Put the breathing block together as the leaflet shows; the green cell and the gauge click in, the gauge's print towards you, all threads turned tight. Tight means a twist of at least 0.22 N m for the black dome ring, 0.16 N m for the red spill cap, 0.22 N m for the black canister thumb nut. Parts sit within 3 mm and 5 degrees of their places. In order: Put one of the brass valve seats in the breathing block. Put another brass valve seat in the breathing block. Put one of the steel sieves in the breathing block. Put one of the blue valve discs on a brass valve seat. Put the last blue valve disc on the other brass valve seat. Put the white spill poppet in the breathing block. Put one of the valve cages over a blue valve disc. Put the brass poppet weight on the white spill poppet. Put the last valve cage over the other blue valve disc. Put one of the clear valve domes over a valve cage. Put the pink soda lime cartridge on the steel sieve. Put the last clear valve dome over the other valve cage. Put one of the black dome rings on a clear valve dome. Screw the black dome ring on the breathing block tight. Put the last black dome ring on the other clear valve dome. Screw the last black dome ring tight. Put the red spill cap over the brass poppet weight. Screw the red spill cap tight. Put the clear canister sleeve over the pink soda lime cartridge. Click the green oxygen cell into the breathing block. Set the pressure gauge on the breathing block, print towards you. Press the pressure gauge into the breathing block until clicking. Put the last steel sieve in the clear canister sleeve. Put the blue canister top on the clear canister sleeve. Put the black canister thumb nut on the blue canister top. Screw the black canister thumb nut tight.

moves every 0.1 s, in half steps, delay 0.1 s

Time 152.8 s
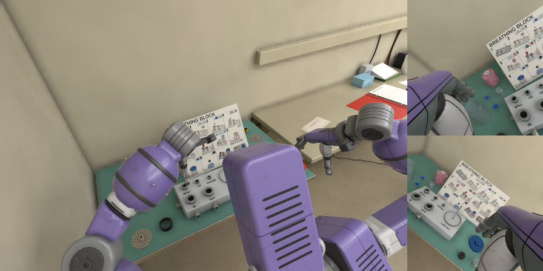C537 R576628378500600500448500586096t515488623i521606624m504606625r487607622e646626341 L471628375500600500552500414096t515512623i521394624m504394625r487393622e439611302

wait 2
R496500502498502506500
R490502506494504514500
R482504512488508522500e504514506
R474504517483512532500e504516506
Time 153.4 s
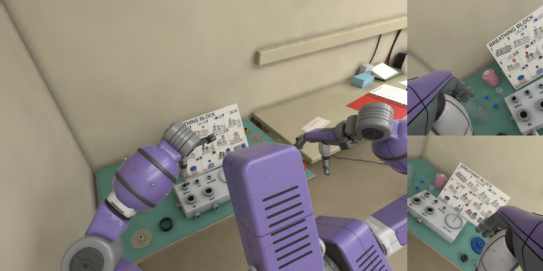C537 R575628379494600498450499587096t515488623i521606624m504606625r487607622e646627342 L471628375500600500552500414096t515512623i521394624m504394625r487393622e439611302

R468502521479516540500e506524510
R462498525473518549500e506532518
R455496529465522557500e504536522
R451492535457524563500e503540526
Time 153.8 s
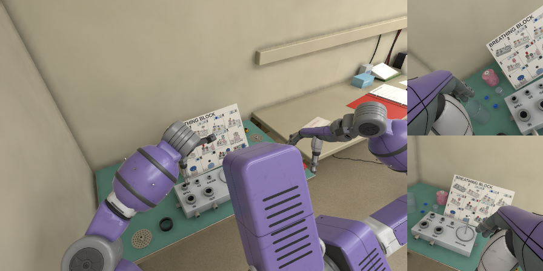C537 R566628383463592483460501592096t515488623i521606624m504606625r487607622e647631344 L471628375500600500552500414096t515512623i521394624m504394625r487393622e439611302

R447486539451526567500e501542528
R443480547441528571500e497544534
R443476551433526571500e493544538
R443474559425526572500e489544542
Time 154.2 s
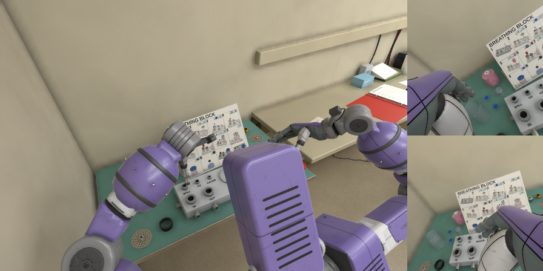C537 R554623390423554466473521594096t515488623i521606624m504606625r487607622e647639350 L471628375500600500552500414096t515512623i521394624m504394625r487393622e439611302

R443472569415526574500e485542544
R445478575411524570500e483538544
R446484581405522568500e477532546
R446492585401518562500e471528549
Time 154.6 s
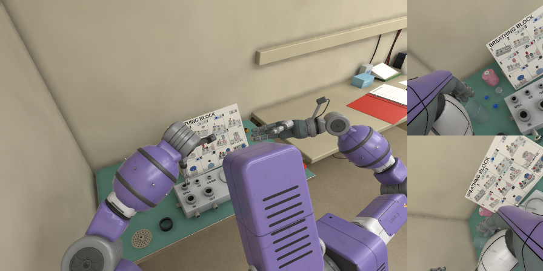C537 R541615404406488468467559574096t515488623i521606624m504606625r487607622e643648359 L471628376500600500552500414096t515512623i521394624m504394625r487393622e439611302

R442504591395516560500e465528553
R442514591395514556500e463518549 Le500498500
R440528589395512552500e461512549
R440538585399510548500e459506547
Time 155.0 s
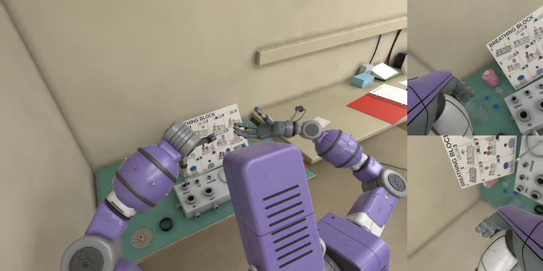C537 R530614424420440505443578526096t515488623i521606624m504606625r487607622e636654369 L471628376500600500552500414096t515512623i521394624m504394625r487393622e439611302

R440550579403510544500e459500543
R443556569411512538500e459494539
R447562561417512534500e461488535
R455562555425512532500
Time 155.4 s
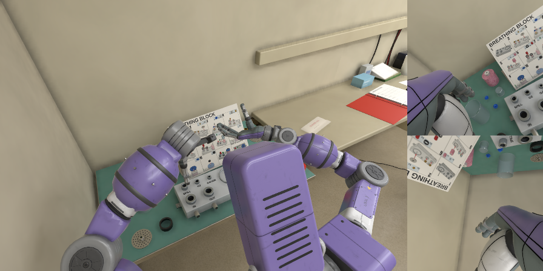C537 R518624441442439553422560482096t515488623i521606624m504606625r487607622e627654379 L471628376500600500552500414096t515512623i521394624m504394625r487393622e439611302

R463560549431512529500
R469560541438514525500
R475554535448514523500e468480521
R481548528456514521500e474480517
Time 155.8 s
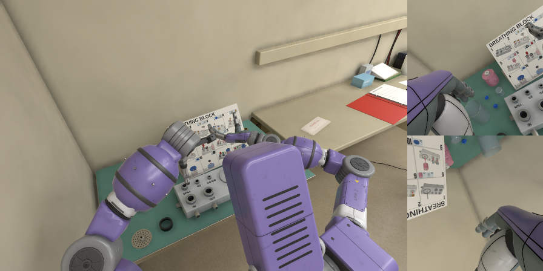C537 R511637452458461582410530468096t515488623i521606624m504606625r487607622e619651384 L471628375500600500552500414096t515512623i521394624m504394625r487393622e439611302

R486542524464512517500e476480512 Le500500500
R492534520470510515500e478482508
R496524516478508510500e484486506
R496518510484508508500e490490504
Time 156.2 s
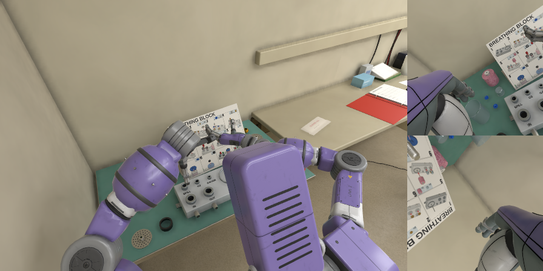C537 R509646457469478592405512471096t515488623i521606624m504606625r487607622e614648387 L471628375500600500552500414096t515512623i521394624m504394625r487393622e439611302

R498512506490504504500e490494504
R498504502496502502500
R500500502
hold
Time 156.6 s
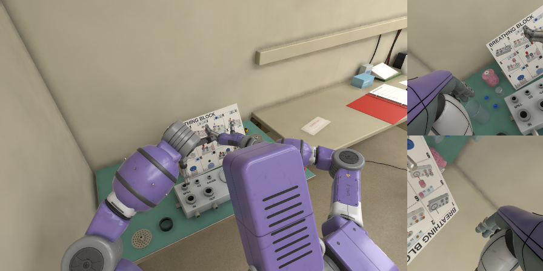C537 R509648459472483595404507473096t515488623i521606624m504606625r487607622e612646388 L471628375500600500552500414096t515512623i521394624m504394625r487393622e439611302

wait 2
R504490508498504506500
R512472524496512514500
R525450544493524526500
R539434559487534538500e484500508
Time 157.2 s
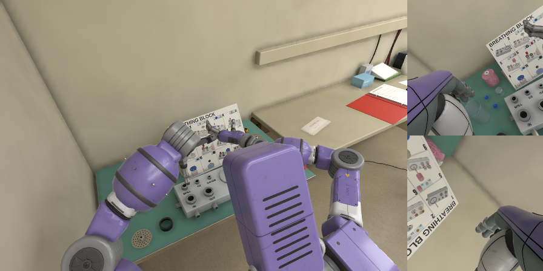C537 R511645462479483596402500478096t515488623i521606624m504606625r487607622e612646388 L472628375500600500552500414096t515512623i521394624m504394625r487393622e439611302

R557428571481542548500e480504510
R578432578473552557500e472500513
R596444580463560565500e464500517
R605478570451562569500e466504515
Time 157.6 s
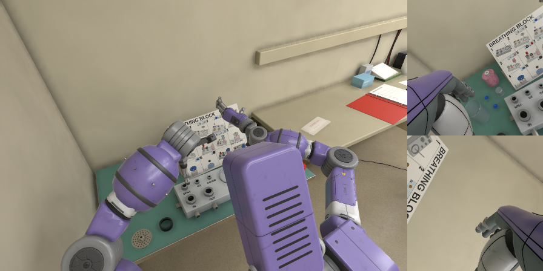C537 R525631477514498599407465512096t515488623i521606624m504606625r487607622e607646390 L472628375500600500552500414096t515512623i521394624m504394625r487393622e439611302

R609520556437562571500e468506515
R597562532425556568500e468514511
R576594508417548564500e472514511
R550610487415536558500e476518508
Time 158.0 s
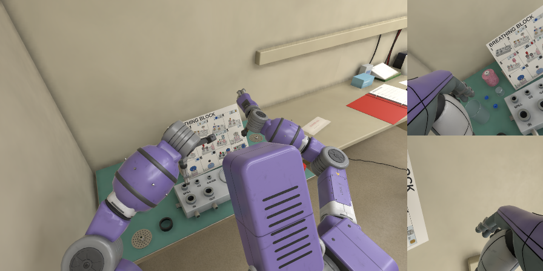C537 R547639486539554574446448566096t515488623i521606624m504606625r487607622e601647393 L471628375500600500552500414096t515512623i521394624m504394625r487393622e439611302

R525608469419522550500e480518508
R507600458425512546500
R495582456437504539500
R489566460449500535500
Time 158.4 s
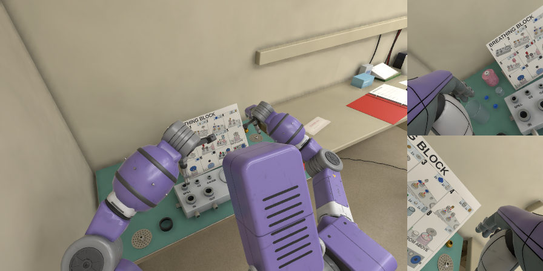C537 R550662478521594527471480594096t515488623i521606624m504606625r487607622e597651394 L471628375500600500552500414096t515512623i521394624m504394625r487393622e439611302

R489548470463496529500
R492534478472496523500
R496518486482498514500
R496508494492500508500
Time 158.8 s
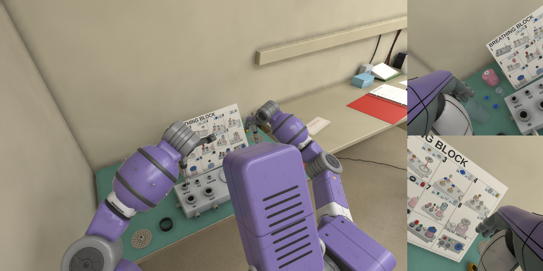C537 R548672471502600502471499596096t515488623i521606624m504606625r487607622e598654394 L471628375500600500552500414096t515512623i521394624m504394625r487393622e439611302

hold
hold
R504498500
R518500504
R536500509
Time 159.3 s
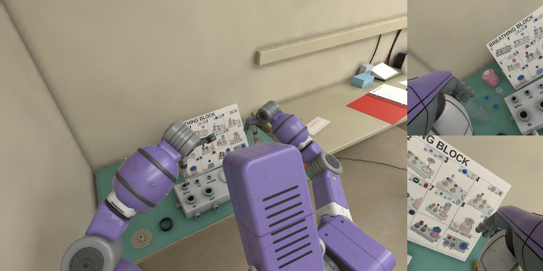C537 R547672470500600500471500596096t515488623i521606624m504606625r487607622e598654394 L471628375500600500552500414096t515512623i521394624m504394625r487393622e439611302

R558500517
R574500521
R589500524
R591500524
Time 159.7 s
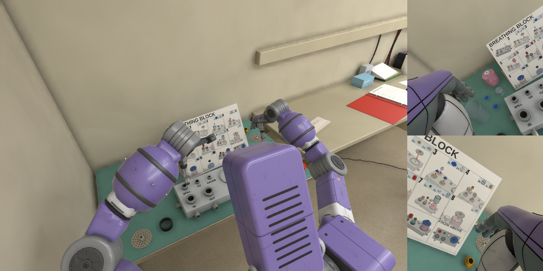C537 R558672474500600500471500596096t515488623i521606624m504606625r487607622e602654393 L471628375500600500552500414096t515512623i521394624m504394625r487393622e439611302

R591500524
R582500522
R562500517
R546500513
